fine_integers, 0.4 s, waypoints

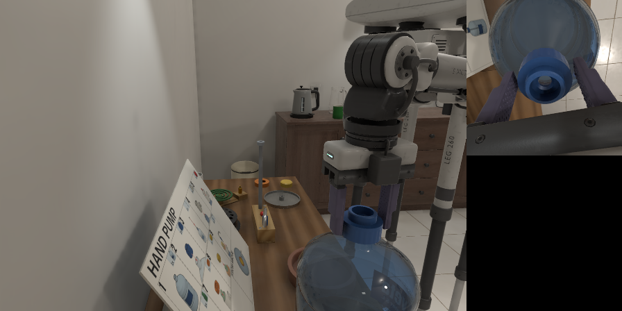R 758 348 271, 0 0 -100, -95 32 0, 65. Base. Camera 1105 607 504, -45 -84 -31, -88 48 -2
75808,34831,27121,18329,-25445,-4,6488,0,0,0

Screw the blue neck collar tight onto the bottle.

75900,34848,27117,27529,-15031,-86,6488,5,-17,3
